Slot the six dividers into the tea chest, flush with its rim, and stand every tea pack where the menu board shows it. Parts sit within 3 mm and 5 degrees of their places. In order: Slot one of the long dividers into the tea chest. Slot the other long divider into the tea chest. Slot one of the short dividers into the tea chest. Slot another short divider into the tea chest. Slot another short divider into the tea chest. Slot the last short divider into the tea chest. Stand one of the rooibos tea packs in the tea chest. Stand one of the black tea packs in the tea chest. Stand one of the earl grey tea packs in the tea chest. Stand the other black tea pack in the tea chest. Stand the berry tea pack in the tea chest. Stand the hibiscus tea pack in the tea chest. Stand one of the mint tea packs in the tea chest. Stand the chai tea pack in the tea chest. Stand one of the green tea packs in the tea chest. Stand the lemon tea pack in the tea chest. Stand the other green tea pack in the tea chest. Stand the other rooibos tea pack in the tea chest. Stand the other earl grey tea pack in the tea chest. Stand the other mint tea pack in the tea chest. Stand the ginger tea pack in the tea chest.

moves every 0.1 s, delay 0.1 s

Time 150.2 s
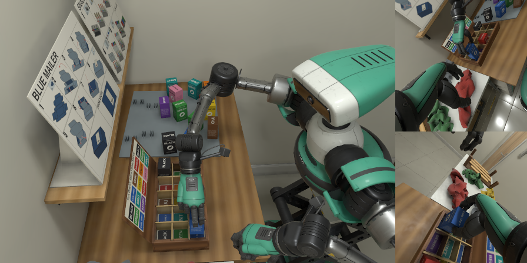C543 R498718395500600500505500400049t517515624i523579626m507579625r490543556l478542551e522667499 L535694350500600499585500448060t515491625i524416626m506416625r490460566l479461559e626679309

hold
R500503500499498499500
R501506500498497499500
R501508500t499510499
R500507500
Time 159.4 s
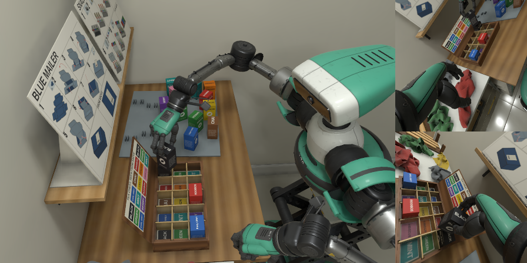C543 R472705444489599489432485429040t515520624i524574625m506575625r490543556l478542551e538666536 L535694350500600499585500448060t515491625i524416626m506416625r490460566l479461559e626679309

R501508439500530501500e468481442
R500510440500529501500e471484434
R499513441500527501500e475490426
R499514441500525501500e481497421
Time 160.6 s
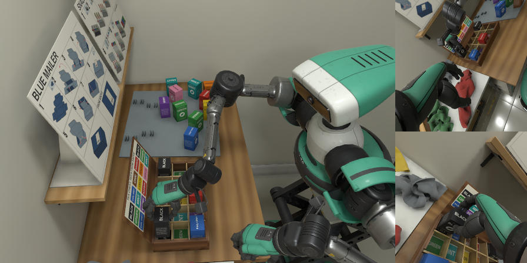C543 R471717393482598500402482495040t515520624i524574625m506575625r490543556l478542551e523663479 L535694350500600499585500448060t515491625i524416626m506416625r490460566l479461559e626679309

R500503501501500499500
R499506502502501498500
R499507501
R500507501
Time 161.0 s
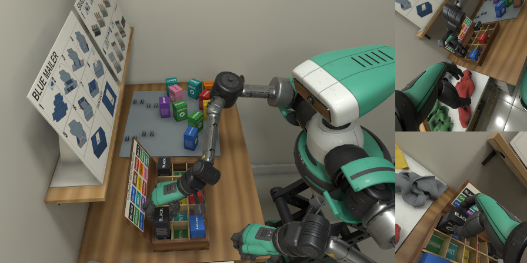C543 R471719394484599502401484495040t515520624i524574625m506575625r490543556l478542551e523664478 L535694350500600499585500448060t515491625i524416626m506416625r490460566l479461559e626679309

R501509500
R501512500
R500517500
R500521500
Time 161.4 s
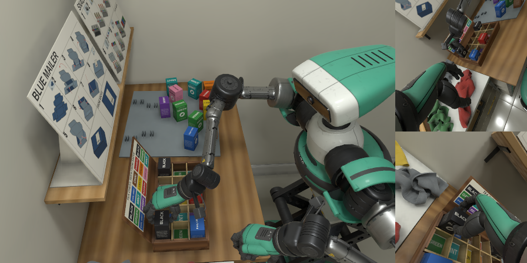C543 R471725394484599502401484495040t515520624i524574625m506575625r490543556l478542551e522667477 L535694350500600499585500448060t515491625i524416626m506416625r490460566l479461559e626679309

R500519500
R501515500t500507499i499496500m500496499e500504498
R501508500t500502500i500499500m500499500
Rt500499500i500501500m500501500
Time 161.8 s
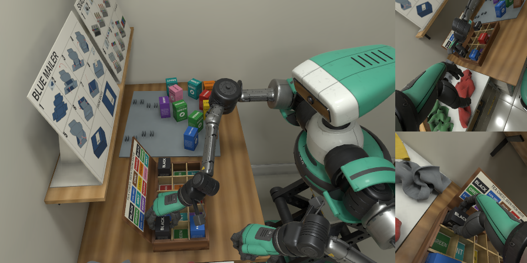C543 R471731394483599502401484495040t515519624i524575625m507575625r490543556l478542551e522669477 L535694350500600499585500448060t515491625i524416626m506416625r490460566l479461559e626678309

Rt500499500i500501500m500501500
Rt500498500i500502500m500502500
Rt500498500i500502500m500502500
Rt500497500i500503500m500503500
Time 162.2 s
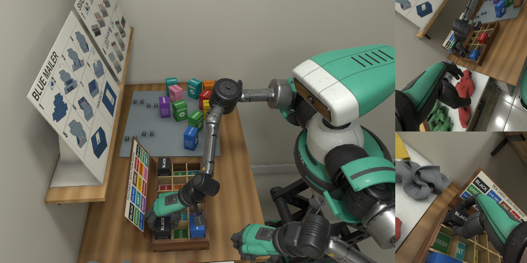C543 R471732394484599502401484495045t515517624i524577625m507577625r490543556l478542551e522669477 L535694350500600499585500448060t515491625i524416626m506416625r490460566l479461559e626679309

Ri500501500m500502500r500499502l500499501
Ri500501500m500501500r500498504l500499503
Rr500499503l501498506
Rr500499506
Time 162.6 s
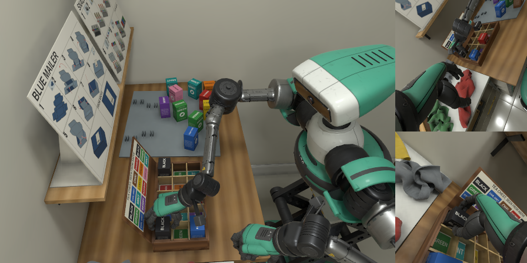C543 R472732394484599502401484495049t515515624i524579625m507579625r490541559l478540554e522669477 L535694350500600499585500448060t515491625i524416626m506416625r490460566l479461559e626679309

Rl500500502
Rr500500504l500500502
Rr500500502
Rr500500502l501499503
R500498501l500500502
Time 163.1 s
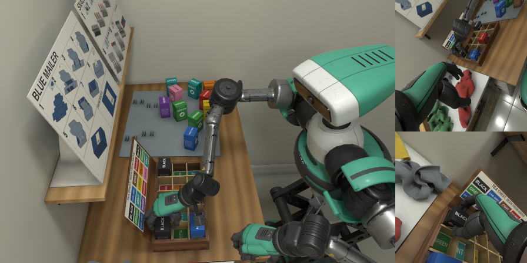C543 R472732394484599502401484495049t515515624i524579625m507579625r490541565l479539558e522669477 L535694350500600499585500448060t515491625i524416626m506416625r490460566l479461559e626679309

R500492501r500499501l500500501
R500485502
R499482510
R499482521t500497500i500503500m500502500
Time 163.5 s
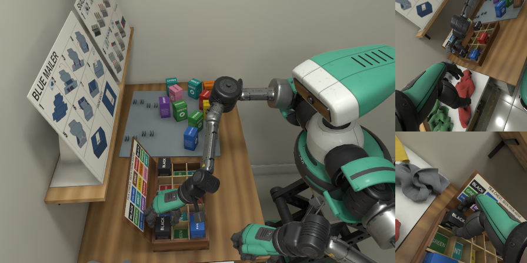C543 R471726396483599502401484495049t515515624i524579625m507579625r490540566l478539559e522667479 L535694350500600500585500448060t515491625i524416626m506416625r490460566l479461559e626679309

R498483536500499499500m500503500e499487536
R497485549e501487547
R496489557500499498500e505490556
R497491561500499498500t500499500e509494557
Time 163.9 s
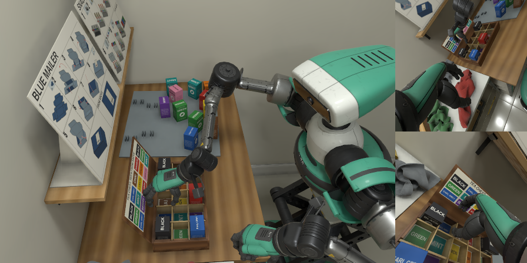C543 R470720415485599501401485494054t515512624i524582625m507582625r490540566l478539559e523662498 L535694350500600500585500448060t515491625i524416626m506416625r490460566l479461559e626679309

R497494562500499498500e513499557
R497497561500498497500e517502555
R497499561500498497500e522503554
R497501561501498497500e525507551
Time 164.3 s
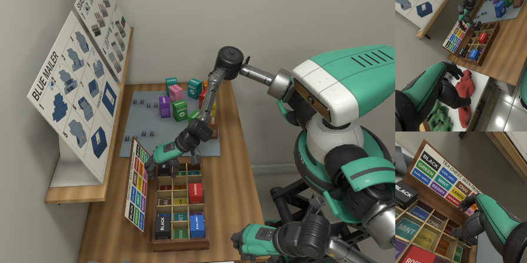C543 R469719441488599500401488492055t515512624i524582625m507582625r490540566l478539559e530662523 L535694350500600500585500448060t515491625i524416626m506416625r490460566l479461559e626679309

R496501561e528507547
R496502561500499497500e531509544
R496502561500498497500e532510539
R496502561500498497500e533510535
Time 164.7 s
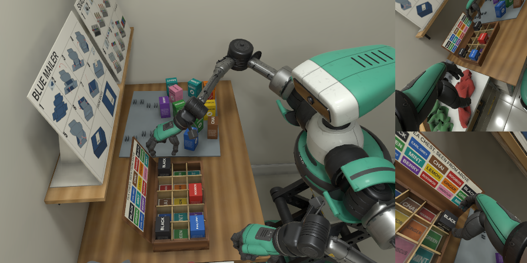C543 R468720467492600500401492489055t515512624i524582625m507582625r490540566l478539559e544666542 L535694350500600500585500448060t515491625i524416626m506416625r490460566l479461559e626679309

R496503561500498497500
R495502561
R494502561501498498500
R495503561501498497500
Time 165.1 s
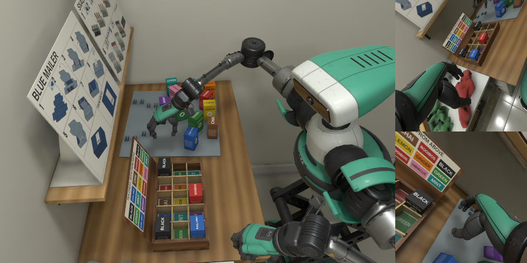C543 R466721494496600500401496486055t515512624i524582625m507582625r490540566l478539559e557672553 L535694350500600500585500448060t515491625i524416626m506416625r490460566l479461559e626679309

R494502561
R494501561500499498500
R494501561500498498500
R494501560
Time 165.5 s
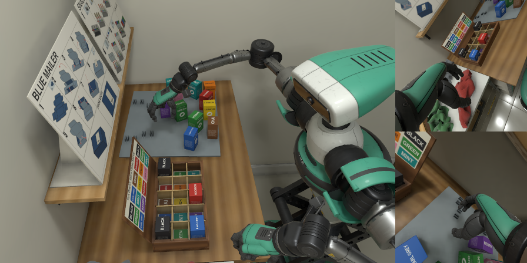C543 R464722520499600500401499484055t515512624i524582625m507582625r490540566l478539559e566676558 L535694350500600499585500448060t515491625i524416626m506416625r490460566l479461559e626679309

R494501560501499499500
R495501560
R496503555e503499502
R496504548e500498501
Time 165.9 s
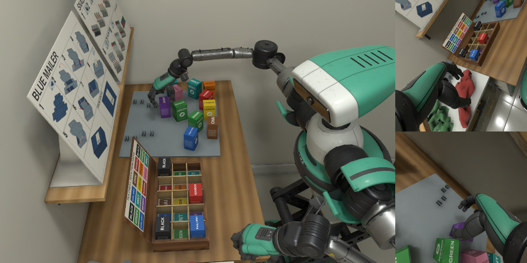C543 R462723545501600500401501483055t515512624i524582625m507582625r490540566l478539559e569677559 L535694350500600499585500448060t515491625i524416626m506416625r490460566l479461559e626679309

R497505534e498498499
R498507520
R499504509
hold
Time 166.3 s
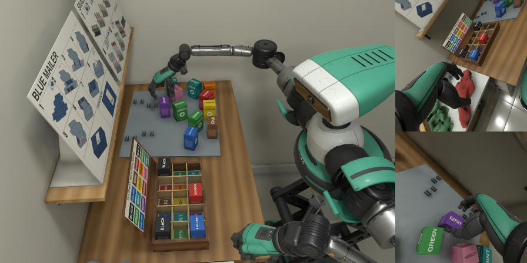C543 R461725555501600500401501483055t515512624i524582625m507582625r490540566l478539559e568676559 L535694350500600499585500448060t515491625i524416626m506416625r490460566l479461559e626679309

hold
hold
hold
R500506500
R500512500500501500500
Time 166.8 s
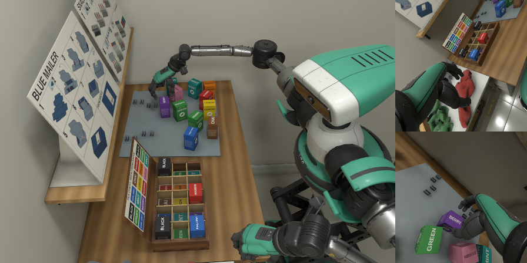C543 R461726555500600501401501483055t515512624i524582625m507582625r490540566l478539559e568677559 L535694350500600499585500448060t515491625i524416626m506416625r490460566l479461559e626679309

R500516500
R499516500t500503500i500497500m500497500
R500513500t500504500i500498500m500498500
R500508499t500508499i500496499m500496499r500501498l501500498
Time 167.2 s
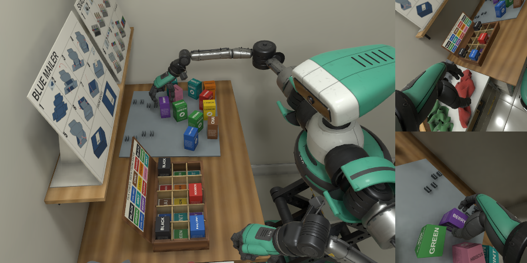C543 R461733556501600501401501484051t515514624i524580625m507580625r490540566l478539559e568678559 L535694350500600499585500448060t515491625i524416626m506416625r490460566l479461559e626679309

Rt500501500i500499500m500499500r500501500l501500500
Rm500499500r500500501
Rt500501500i500498500m500498500
Rt500504500i500495500m500495500l500500501
